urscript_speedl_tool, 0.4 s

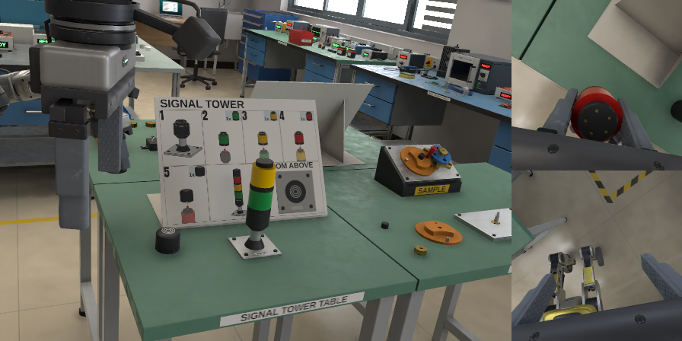R -121 178 408, 0 100 0, 5 0 -100, 110. L -269 413 1091, 19 97 18, 70 0 -72, 49. Base. Camera 539, 4 35 94, 99 -11 0

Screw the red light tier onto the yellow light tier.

speedl(in_tool([0.000, 0.000, 0.000, 0.00, 0.00, 0.00]), a=5) # right
rq_move(0) # right
speedl(in_tool([0.029, 0.160, -0.148, 0.17, 0.00, -0.67]), a=5) # left
rq_move(154) # left
set_base([0.000, 0.000, 0.000])
